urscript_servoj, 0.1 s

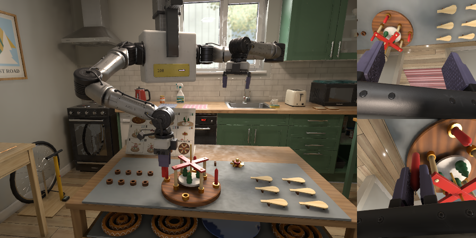R joints 66 34 -97 90 70 -71 1, 513 -168 1020, 0 0 -100, -86 51 0, 13. L joints 88 55 -85 130 89 -87 30, 406 203 1287, 5 -10 -99, 70 71 -3, 90. Torso joints 590. Base. Camera 1216 -350 1360, -92 31 -23, 33 95 -1
servoj([1.1573, 0.5909, -1.6910, 1.5634, 1.2143, -1.2338, 0.0251]) # right
rq_move(220) # right
servoj([1.5288, 0.9658, -1.4848, 2.2632, 1.5612, -1.5186, 0.5209]) # left
rq_move(11) # left
set_torso([0.590])
set_base([0.000, 0.000, 0.0000])

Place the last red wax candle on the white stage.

servoj([1.1593, 0.4394, -1.6599, 1.3444, 1.2496, -1.2358, -0.0450]) # right
rq_move(236) # right
servoj([1.5285, 0.9664, -1.4845, 2.2637, 1.5613, -1.5177, 0.5209]) # left
